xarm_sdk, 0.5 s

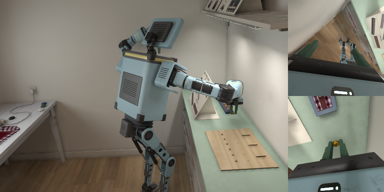R 459 -437 855, 0 0 -100, 74 -68 0, 21. L 379 338 1249, 0 0 -100, 0 -100 0, 110. Base. Camera -933 -1304 1670, 53 76 -37, 80 -60 -10
right.set_servo_cartesian([458.8, -436.6, 854.7, -179.9, 0.1, 47.5])
right.set_gripper_position(159)
left.set_servo_cartesian([379.4, 337.6, 1248.6, -179.7, -0.2, 0.0])
left.set_gripper_position(850)
base.move(0.0, 0.0, 0.0)

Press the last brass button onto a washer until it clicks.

right.set_servo_cartesian([464.1, -470.6, 876.6, -179.9, 0.0, 33.2])
right.set_gripper_position(0)
left.set_servo_cartesian([379.4, 337.6, 1248.5, -179.7, -0.2, 0.0])
base.move(0.1, 0.1, 0.0)
